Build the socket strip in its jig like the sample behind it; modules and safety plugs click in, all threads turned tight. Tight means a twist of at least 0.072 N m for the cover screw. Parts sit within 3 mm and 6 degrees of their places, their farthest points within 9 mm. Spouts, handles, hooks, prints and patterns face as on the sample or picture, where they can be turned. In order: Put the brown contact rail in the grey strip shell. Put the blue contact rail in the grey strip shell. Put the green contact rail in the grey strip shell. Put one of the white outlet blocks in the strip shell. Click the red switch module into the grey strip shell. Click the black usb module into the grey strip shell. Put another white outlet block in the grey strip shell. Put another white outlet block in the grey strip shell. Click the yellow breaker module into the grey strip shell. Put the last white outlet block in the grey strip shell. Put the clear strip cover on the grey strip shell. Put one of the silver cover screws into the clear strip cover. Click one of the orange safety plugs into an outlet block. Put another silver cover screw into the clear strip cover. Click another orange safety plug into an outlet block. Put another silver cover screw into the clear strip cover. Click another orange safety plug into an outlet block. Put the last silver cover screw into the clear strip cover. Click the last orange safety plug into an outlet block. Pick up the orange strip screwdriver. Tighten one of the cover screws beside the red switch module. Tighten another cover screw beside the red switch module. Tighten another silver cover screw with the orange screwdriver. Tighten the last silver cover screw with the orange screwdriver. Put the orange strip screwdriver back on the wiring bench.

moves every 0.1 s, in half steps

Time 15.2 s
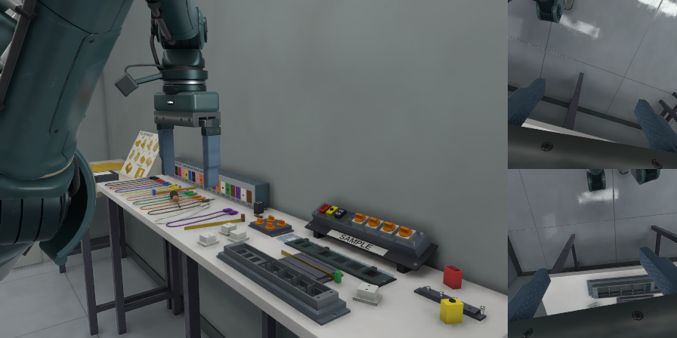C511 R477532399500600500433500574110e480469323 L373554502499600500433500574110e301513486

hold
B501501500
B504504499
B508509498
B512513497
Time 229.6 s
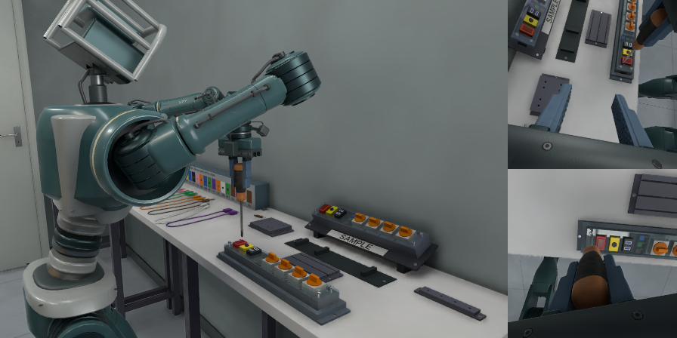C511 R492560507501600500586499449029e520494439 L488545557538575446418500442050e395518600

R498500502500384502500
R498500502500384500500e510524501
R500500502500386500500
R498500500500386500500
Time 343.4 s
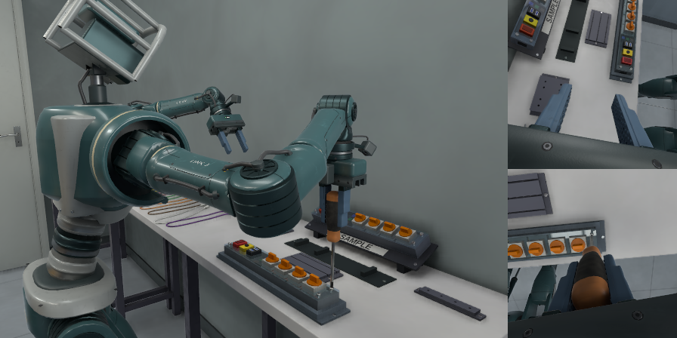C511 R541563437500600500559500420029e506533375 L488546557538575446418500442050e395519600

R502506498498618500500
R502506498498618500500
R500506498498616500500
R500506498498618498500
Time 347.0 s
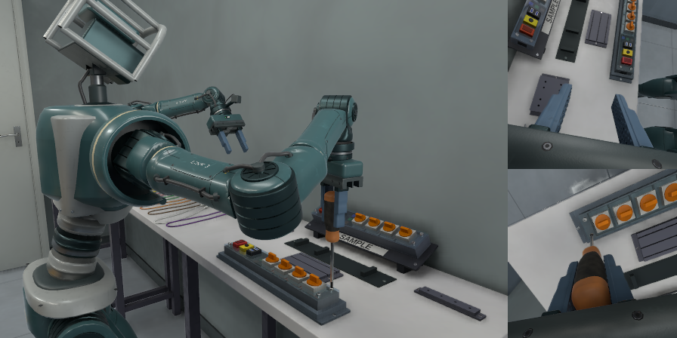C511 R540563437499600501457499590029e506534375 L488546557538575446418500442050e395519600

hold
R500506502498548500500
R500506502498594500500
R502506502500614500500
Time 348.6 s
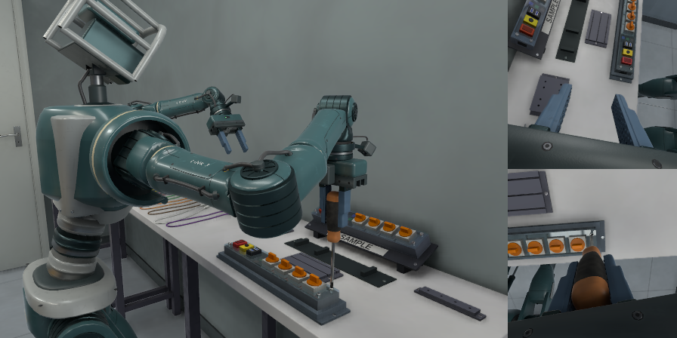C511 R541564437500600500561500421029e506533375 L488546557538575446418500442050e395519600

R502506500500616498500
R500506500498616498500
R500506500498618500500
R500506498500618500500
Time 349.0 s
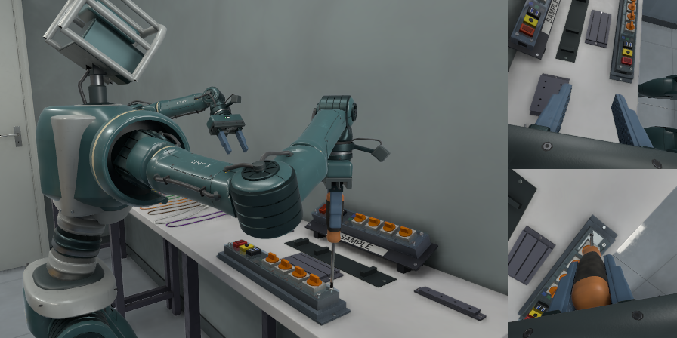C511 R541564437500600499483499401029e506534376 L488546557538575446418500442050e395519600

R500506498500618500500
R500506500500618500500
R500506500498618500500
R500506500498618500500
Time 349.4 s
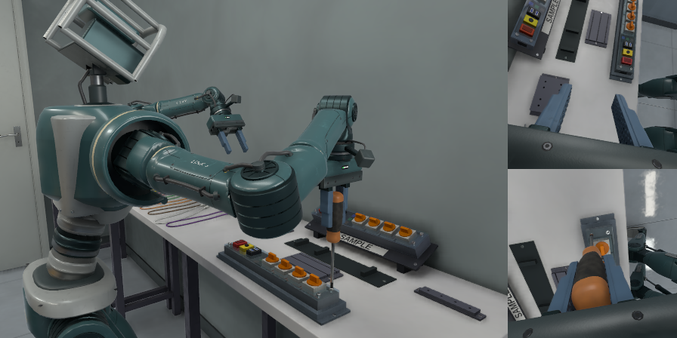C511 R540564437499600500415499447029e506534375 L488546557538575446418500442050e395519600

R500504500498608500500
R500494500
R500482498500502500500
R502482498500444498500
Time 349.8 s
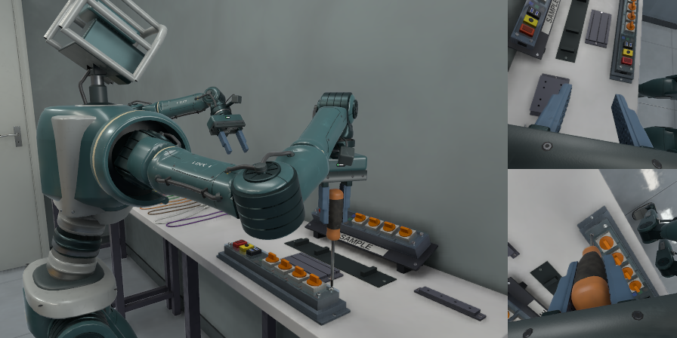C511 R540561437499600500404499471029e506534376 L488546557538575446418500442050e395519600

R502492500500406498500
R502500500498388500500
R502500500500386500500e500496500
R502500502500384500500
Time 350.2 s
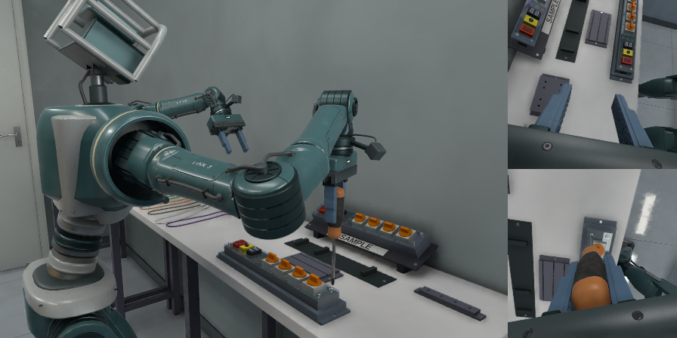C511 R541561437500600499454499411029e507534376 L488546557538575446418500442050e395519600

R500498502500384500500
R500500502500386500500
R500500500500386500500
R500500500500384500500
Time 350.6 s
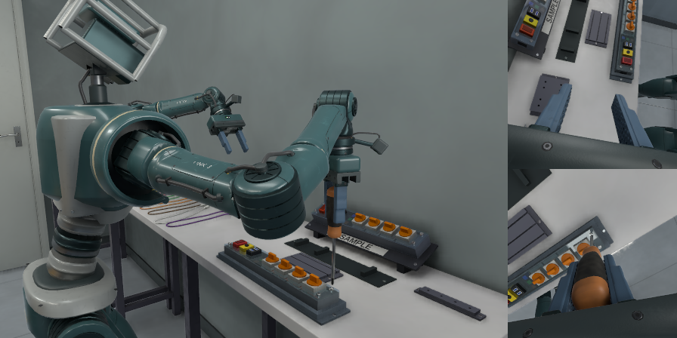C511 R541561437501600499535499406029e507534376 L488546557538575446418500442050e395519600

R500500502500384500500
R500500502500384500500
R500500502500386500500
R500498502500386500500
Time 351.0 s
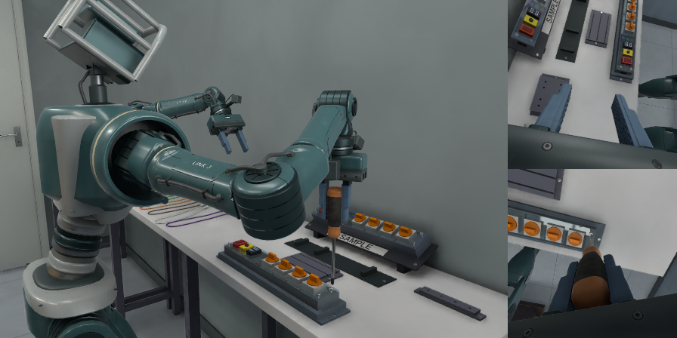C511 R541561437501600500593499463029e507534376 L488546557538575446418500442050e395519600

R500498502500384500500
R498500502500384500500
R498500502500386500500
R498500500500386500500e497490494
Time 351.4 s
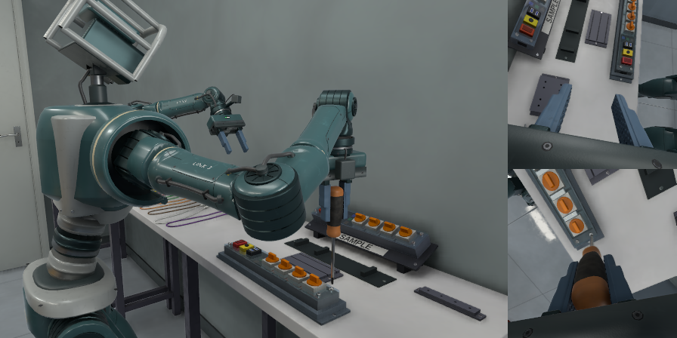C511 R541561438500600501590499544029e507535377 L488546557538575446418500442050e395519600

R498500500500384500500
R498498500500384500500
R498500500500384500500
R500500498500386500500
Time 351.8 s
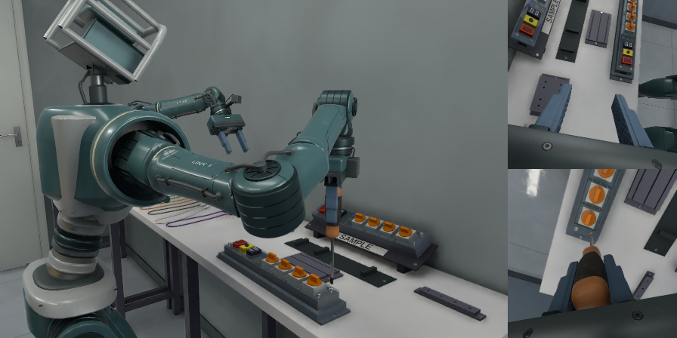C511 R540561438499600501527499596029e507534376 L488546557538575446418500442050e395519600

R498502498500392500500
R498512498500418500500
R500522500500448500500
R500518500500476500500
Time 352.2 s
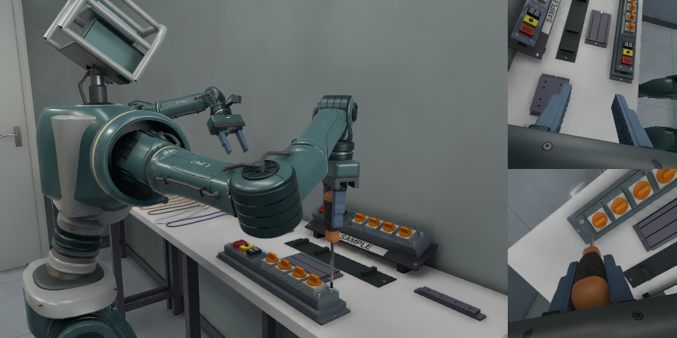C511 R540564437499600501475499597029e506533375 L488546557538575446418500442050e395519600

R500506500500492500500
R500506500
hold
R500506500500508500500
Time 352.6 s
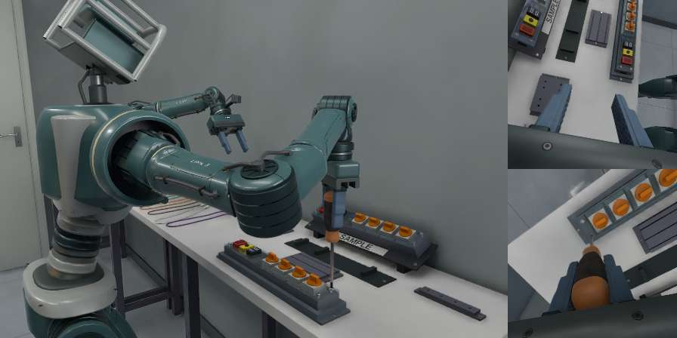C511 R540564437499600501474499597029e506533375 L488546557538575446418500442050e395519600

R500506500500548500500
R500506502500590500500
R502506502500612500500
R502506502500616500500
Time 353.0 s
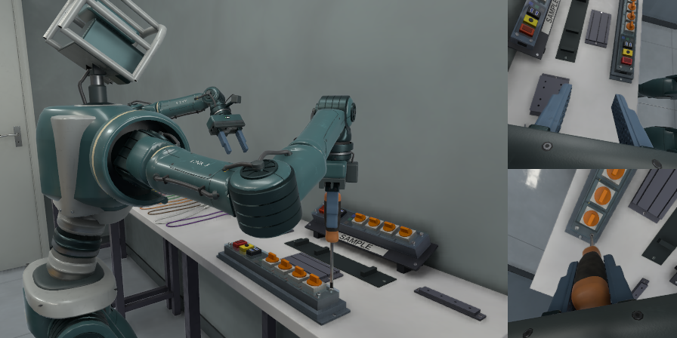C511 R540564437500600501535499594029e506533375 L488546557538575446418500442050e395519600

R504506500500618500500
R504506500500618500500
R504506500500618500500
R502506500500618500500
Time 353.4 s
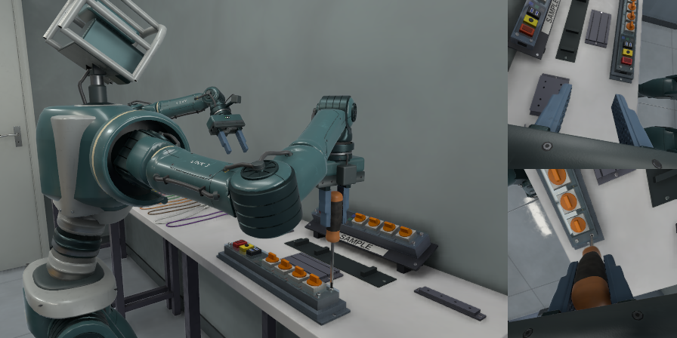C511 R540564437500600501593500536029e506534375 L488546557538575446418500442050e395519600

R502506498500618500500
R502506498500616500500
R502506498500616500500
R502506498500618500500
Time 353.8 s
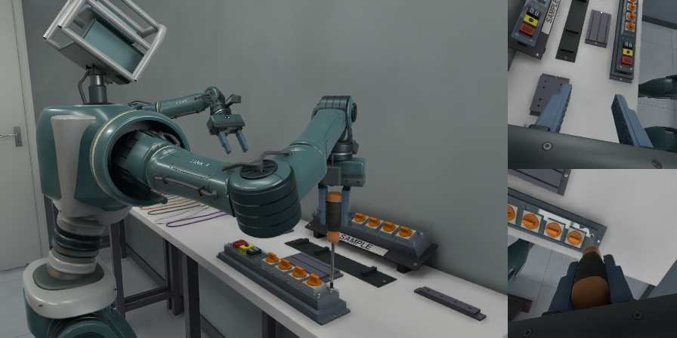C511 R541564437500600501590500456029e506533375 L488546557538575446418500442050e395519600

R502506498498618500500
R502506498498618500500
R502506498498618500500
R500506498498618500500
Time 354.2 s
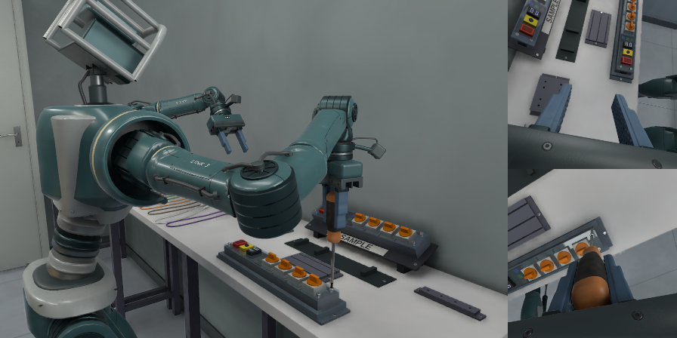C511 R541564437500600500527500404029e506534375 L488546557538575446418500442050e395519600

R500506498498618500500
R500506498498618500500
R500506498498618500500
R498506498498618500500
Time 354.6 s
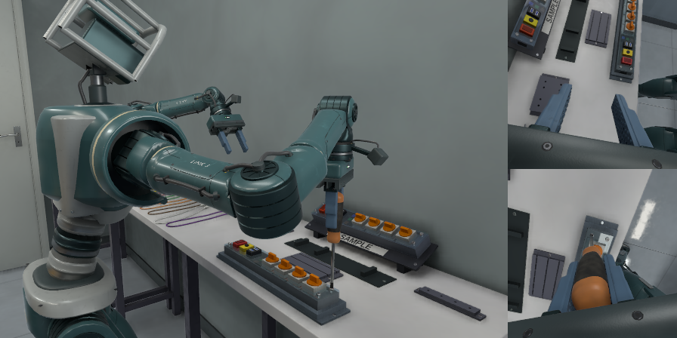C511 R540564437500600500447500415029e506534375 L488546557538575446418500442050e395519600

R498506498498618500500
R498504498498608500500
R500492498498560500500
R502482498498500500500
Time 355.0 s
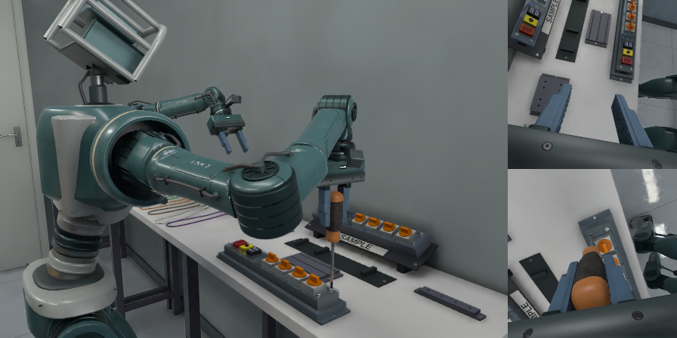C511 R540563436499600499410499457029e506534375 L488546557538575446418500442050e395519600

R502482498498444500500
R500492500500406500500
R502498502500390500500
R502500502500386500500
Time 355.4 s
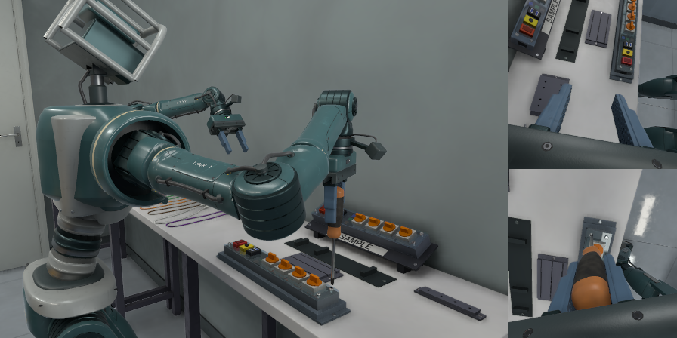C511 R541561436500600499456499410029e507534376 L488546557538575446418500442050e395519600

R502500502500384500500
R502500502500386500500e497492494
R500500502500386500500
R500500502502384500500
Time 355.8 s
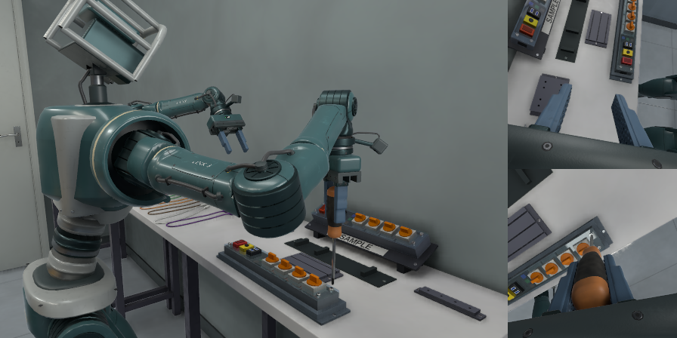C511 R541561437501600499537499407029e507534376 L488546557538575446418500442050e395519600

R500500500500384500500
R500498500500384500500
R500500502500386500500
R498500502500386500500
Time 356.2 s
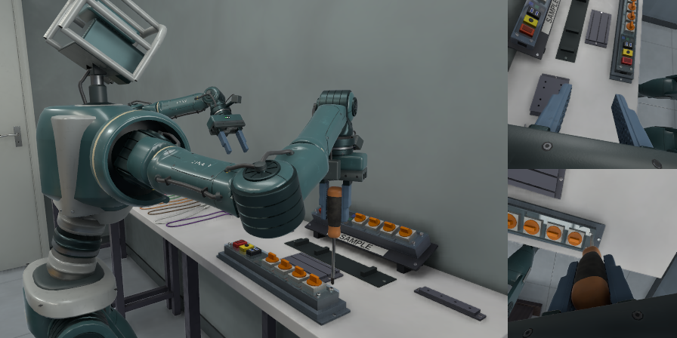C511 R541561437501600500594499465029e507534376 L488546557538575446418500442050e395519600

R498500502500386500500
R498500502500384500500
R498500502500384500500
R498498500500384500500
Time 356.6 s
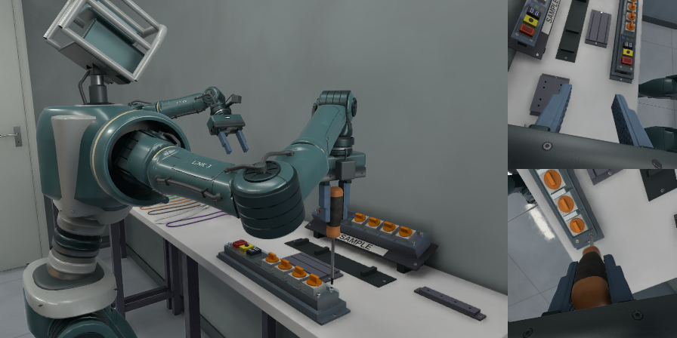C511 R541561437500600501588499547029e507534376 L488546557538575446418500442050e395519600

R498498500500386500500
R498500500500386500500
R498502498500384500500
R498500498500384500500
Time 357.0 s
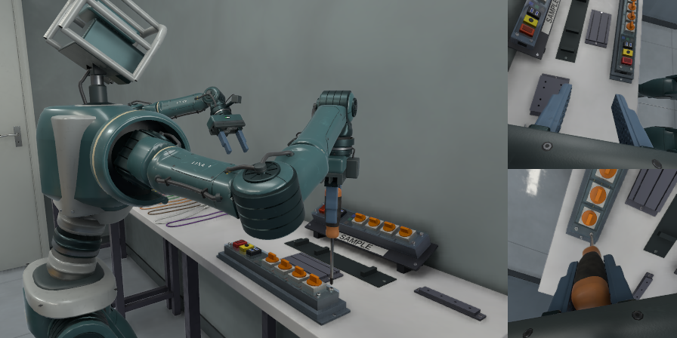C511 R540561437499600501524499597029e506534376 L488546557538575446418500442050e395519600

R500498498500384500500
R500502498500390500500
R500512498500418498500
R498522500500450498500
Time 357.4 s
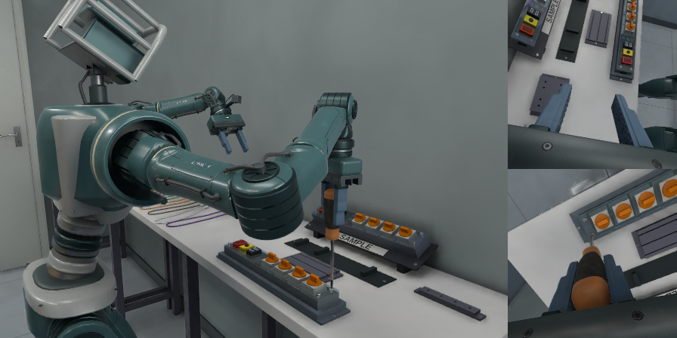C511 R540563437499600501458499591029e506534376 L488546557538575446418500442050e395519600

R498516500500476500500
R500506500
hold
hold
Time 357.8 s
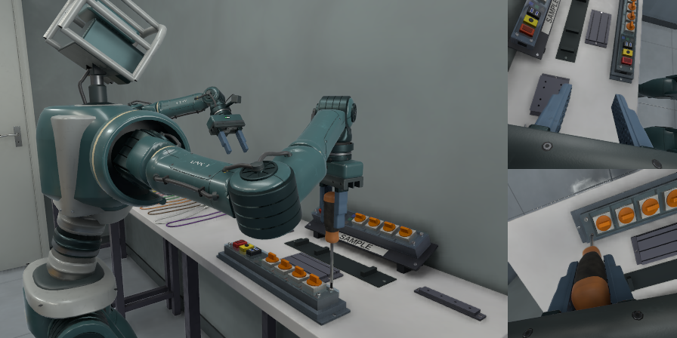C511 R540564437499600501452499588029e506534375 L488546557538575446418500442050e395519600

R500506502500548500500
R502506502500594500500
R502506502500614500500
R504506502500616502500
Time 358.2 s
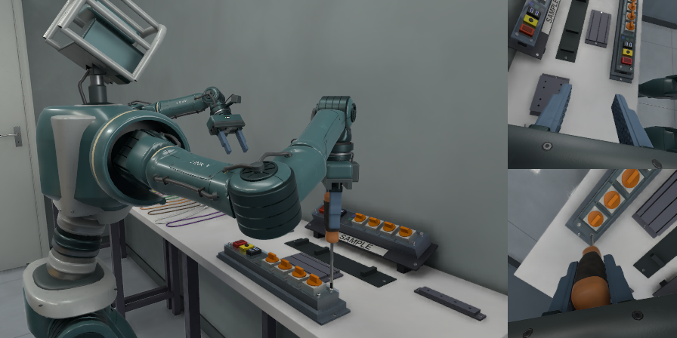C511 R540564437500600501512499599029e506534375 L488546557538575446418500442050e395519600

R502506502500618500500
R502506502500618500500
R502506500500618500500
R504506500500618500500
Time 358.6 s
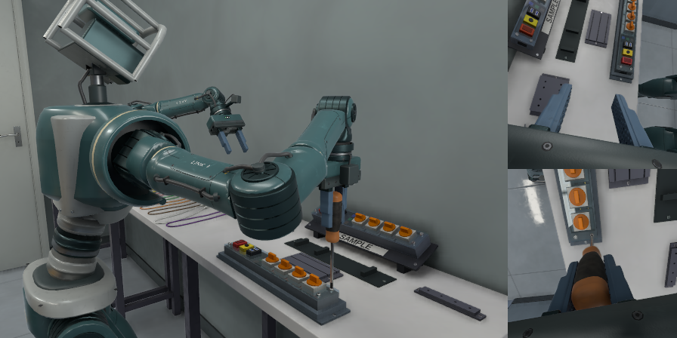C511 R540564437500600501582500557029e506534375 L488546557538575446418500442050e395519600

R504506500500618500500
R504506500500618500500
R502506498500618498500
R502506498500618498500
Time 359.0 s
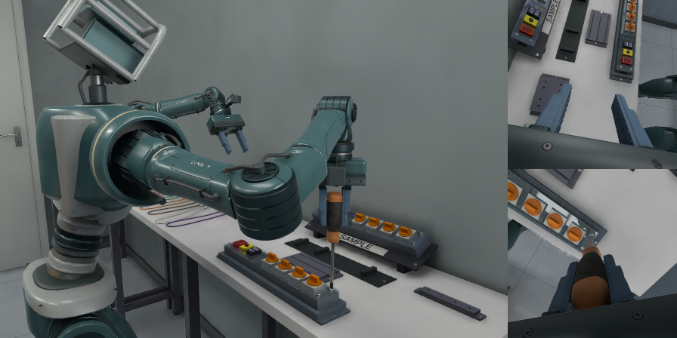C511 R540564437501600500598500478029e506534375 L488546557538575446418500442050e395519600

R502506498500618498500
R504506498500618500500
R502506498500618500500
R502506498498618500500
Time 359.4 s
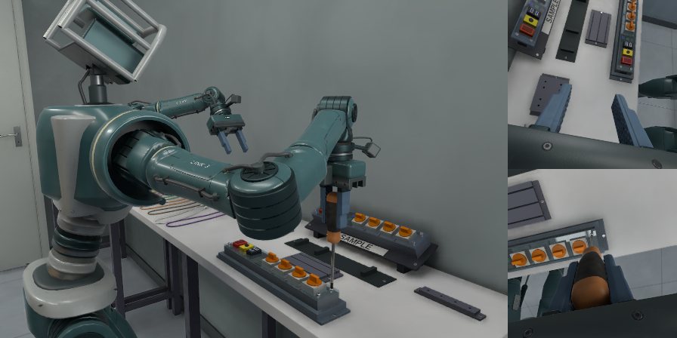C511 R541564437500600500549500413029e506534375 L488546557538575446418500442050e395519600

R500506498498618498500
R500506498498618500500e500494498
R500506498500618500500
R500500500500482500500
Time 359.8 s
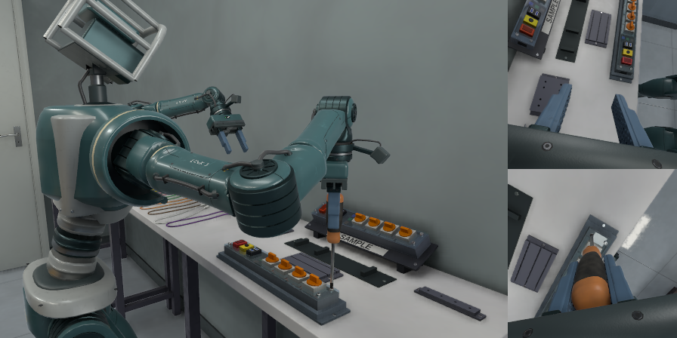C511 R540564437500600500476500403029e506533375 L488546557538575446418500442050e395518600

hold
hold
hold
hold
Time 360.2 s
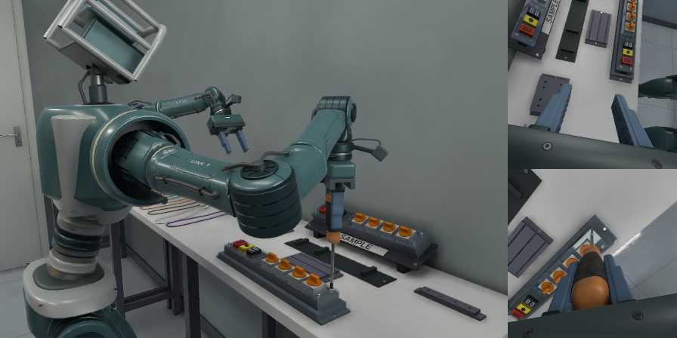C511 R540564437500600500507500400029e506533375 L488546557538575446418500442050e395519600

R502502498500538500500
R502504498500570500500
R502504498500554500500
R502504500498522500500
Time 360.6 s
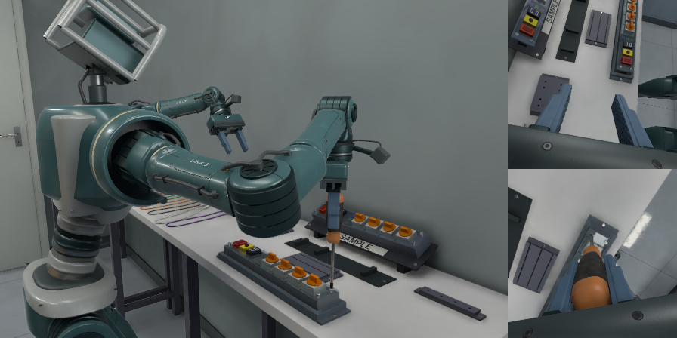C511 R540564437500600500475500403029e505533375 L488546557538575446418500442050e395518600

hold
hold
R500502498500496498500
R500500498500488498500
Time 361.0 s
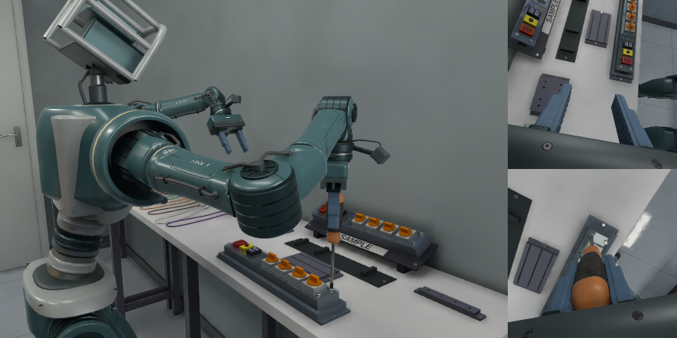C511 R540564437500600500476500403029e506533375 L488546557538575446418500442050e395519600

R502490498
R502478498
R500464500
R500462502500492500500
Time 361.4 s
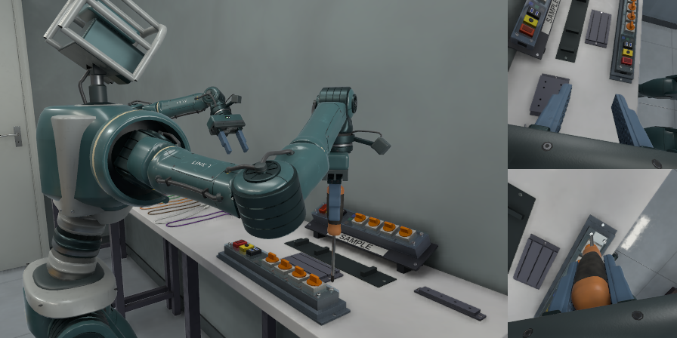C511 R541559437500600500480500402029e507534376 L488546557538575446418500442050e395519600

R500474500500456500500
R500490500500416500500
R500498500500396500500
R500500500500394500500
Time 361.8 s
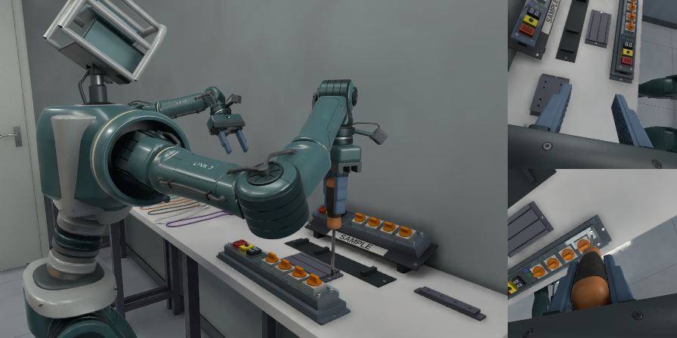C511 R541556437500600500538500408029e508534378 L488546557538575446418500442050e395519600

R500500500500392500500
R500500500500392500500
R500500500500392500500
R500500500500392500500
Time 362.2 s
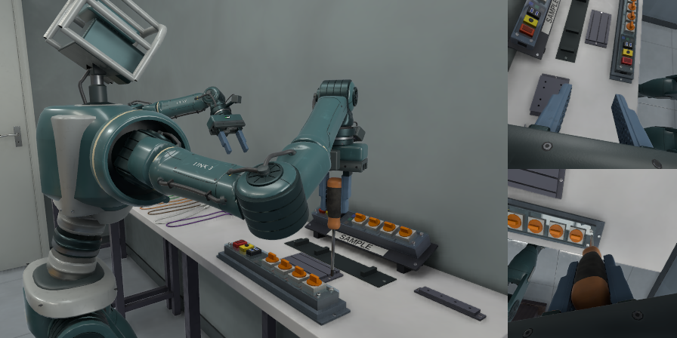C511 R541557437500600500592500462029e508535378 L488546557538575446418500442050e395519600

R500500500500392500500
R500500500500394498500
R500500500500392498500
R500500500500392500500
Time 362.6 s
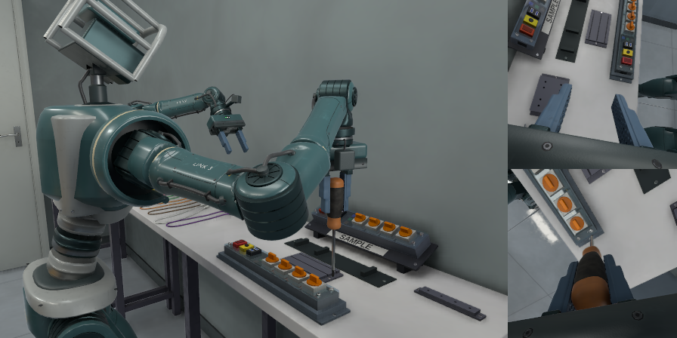C511 R541557437501600501592499538029e508535377 L488546557538575446418500442050e395519600

R500500500498392500500e500496498
R500500500498392500500
R500498500500392500500
R500496500500400500500
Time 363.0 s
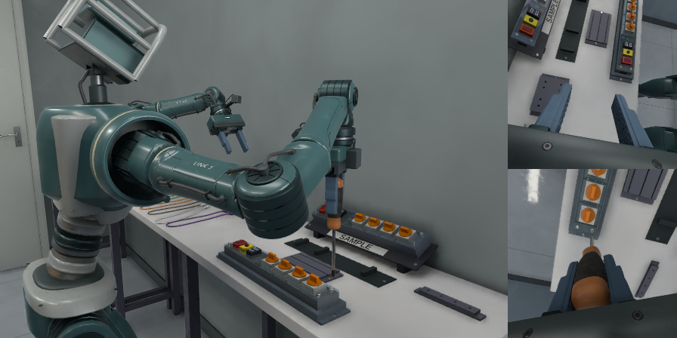C511 R541557437500600501539499592029e508534377 L488546557538575446418500442050e395519600

R498484502500436500500e504484500
R499470506500474500500e506472501
R491464529504492500500e514476512 Le500500500
R478472565510490499500e528494529
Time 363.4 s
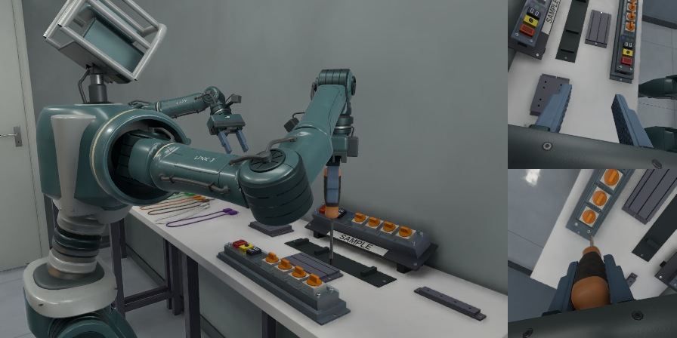C511 R539551441500600503518497598029e509530379 L488546557538575446418500442050e395518600

R467482595516482496500e535506540
R463492609522476497500e536510546
R461498613526472499500e534512548
R460500616528472501500e532514550
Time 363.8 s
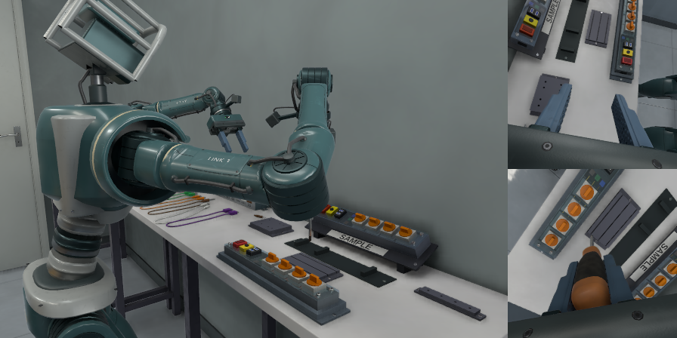C511 R531549463500598518501482598029e517532388 L488546557538575446418500442050e395519600

R460500616530472500500e531518555
R460498616528472501500e529516555
R459498614529472503500
R457498614529470505500
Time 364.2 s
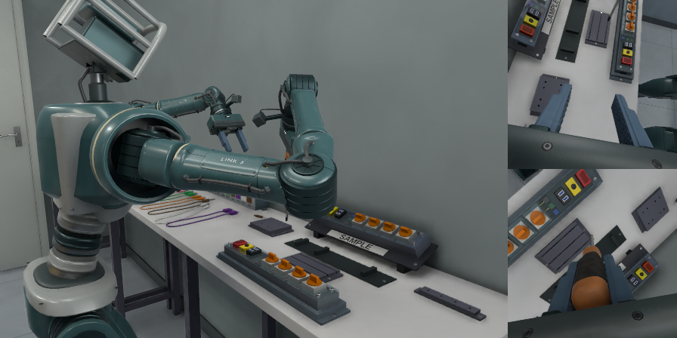C511 R522549488493593537481462591029e523535401 L488546557538575446418500442050e395518600

R457500612527472507500
R457498612527472507500
R457496612527472509500
R455496612526472511500
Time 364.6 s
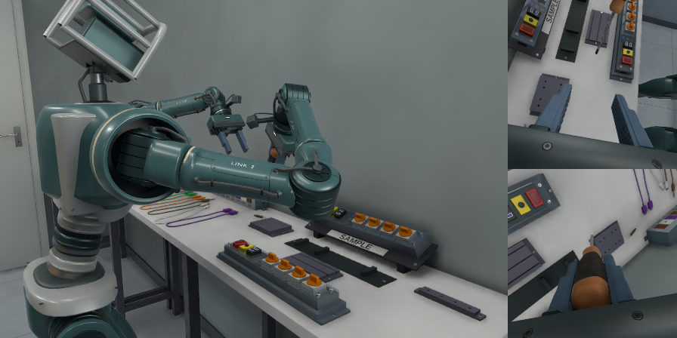C511 R513549512478583551467444576029e527541417 L488546557538575446418500442050e395518601

R455498612526472511500
R457498610526472511500
R458508602520478512500
R459522594513486508500
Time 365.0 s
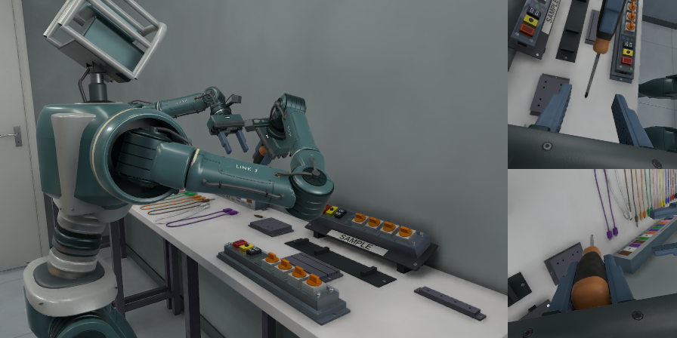C511 R503550534461572557460431560029e527547436 L488546557538575446418500442050e395518600

R466530571509492505500 L505500493
R475532545 L512502480
R487524522 L522508465
L531516454
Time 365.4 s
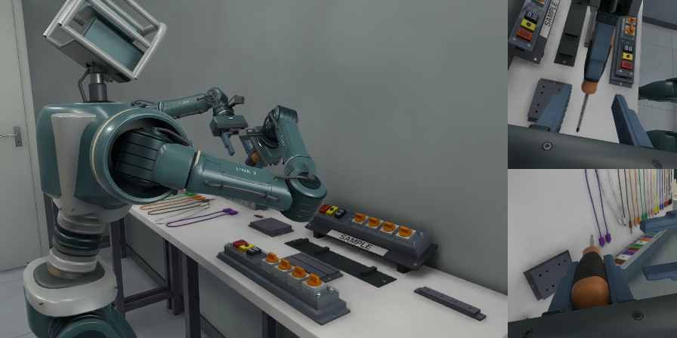C511 R498555543459570558459429557029e524551444 L491547552538575446418500442050e398518600

L531524456
L524530465
L517532474
L515530476
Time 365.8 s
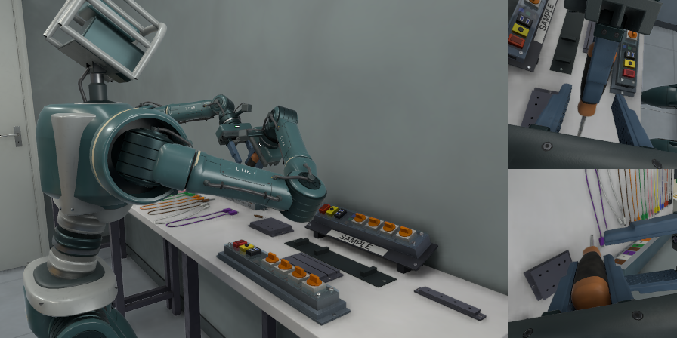C511 R498555543459570558459429557029e524551444 L496553545538575446418500442050e405519599

L514526480
L512524482
L509518489
L503508494
